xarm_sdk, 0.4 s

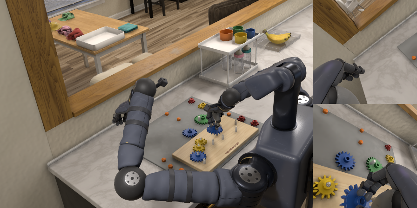R 434 -241 109, 0 0 -100, 88 -48 0, 13, tips 14 31 124, 24 59 125, 6 59 126, -10 43 56, -22 42 51. L 540 159 320, 0 0 -100, -99 13 0, 96, tips 15 12 123, 21 -106 124, 4 -106 125, -13 -107 122, -28 -104 102. Base. Camera -274 998 1109, 55 -66 -52, -80 -59 -10
right.set_servo_cartesian([433.8, -240.7, 108.5, 179.9, 0.0, 61.5])
right.set_gripper_position(112)
right.move_thumb(13.8, 31.2, 124.2)
right.move_index(23.6, 59.0, 124.5)
right.move_middle(5.5, 58.8, 125.6)
right.move_ring(-10.2, 43.1, 55.8)
right.move_little(-21.9, 41.6, 50.8)
left.set_servo_cartesian([539.9, 159.0, 319.9, -179.8, -0.1, -97.7])
left.set_gripper_position(850)
left.move_thumb(15.1, 12.0, 123.1)
left.move_index(21.1, -105.7, 124.2)
left.move_middle(4.0, -106.2, 125.3)
left.move_ring(-12.5, -106.9, 121.5)
left.move_little(-28.1, -104.4, 102.2)
base.move(0.0, 0.0, 0.0)

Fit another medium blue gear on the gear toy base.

right.set_servo_cartesian([426.8, -215.2, 94.4, 179.6, 1.7, 64.7])
right.set_gripper_position(1)
right.move_thumb(13.3, 41.1, 121.3)
right.move_index(22.7, 54.3, 123.3)
right.move_middle(5.5, 52.6, 123.1)
right.move_ring(-10.3, 43.4, 55.6)
right.move_little(-21.4, 41.2, 51.3)
left.set_servo_cartesian([540.1, 159.2, 319.9, -179.8, -0.1, -97.7])
base.move(-0.1, 0.0, 0.0)
